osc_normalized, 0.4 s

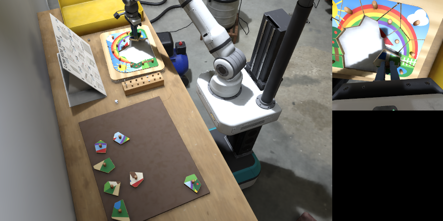R 356 -544 953, -1 1 -100, 20 -98 -1, 11. Base. Camera 652 827 2078, -20 -56 -80, -94 34 -1

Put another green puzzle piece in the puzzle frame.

[-0.001, -0.001, -0.025, -0.002, 0.003, 0.023, 0.99, 0.000, 0.000, 0.000]
